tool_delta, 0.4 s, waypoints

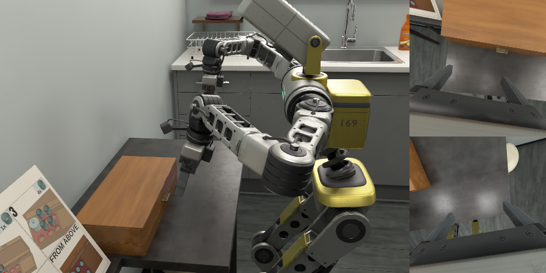R 3 472 1439, -9 100 1, 13 0 99, 110. L -61 511 947, -28 96 7, 22 0 98, 110. Base. Camera 1452, -1 38 92, 100 3 0

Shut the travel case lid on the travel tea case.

R500500500500500500501 L484465465500478500499 B500500500
